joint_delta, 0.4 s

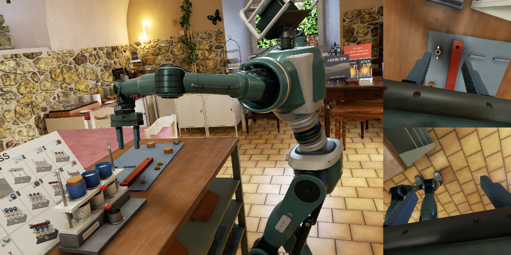R joints -28 116 18 125 102 -67 43, 349 -330 982, 0 0 -100, 0 -100 0, 110. L joints 115 60 -119 85 -86 91 -53, 484 435 1024, -4 18 -98, 96 26 0, 55. Torso joints 413. Base. Camera -354 1191 1341, 57 -79 -25, -82 -55 -13

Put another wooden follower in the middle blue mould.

L433392539494539451606500 B500500500
